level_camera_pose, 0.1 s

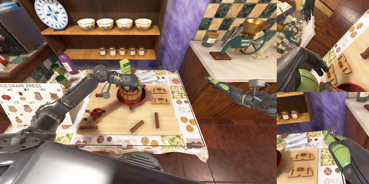R 331 390 298, -64 74 22, 32 -1 95, 28, tips 55 104 74, 26 141 100, 5 154 102, -18 145 97, -40 123 85. L -16 447 374, 26 93 26, -97 26 2, 20, tips 15 -29 125, 24 -64 125, 6 -64 125, -10 -40 66, -22 -39 59. Base. Camera 675, 0 78 63, 100 0 0
R583597325436574522532499595028t500500500i500500500m500500500r500500500l500500500 L496612343526593526403526502020t500500500i500500500m500500500r500500500l500500500 B500500500

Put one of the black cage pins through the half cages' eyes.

R583597325437574522532499595028i500503496r500499501 L496613343526591532406532486020t500500499i501499500
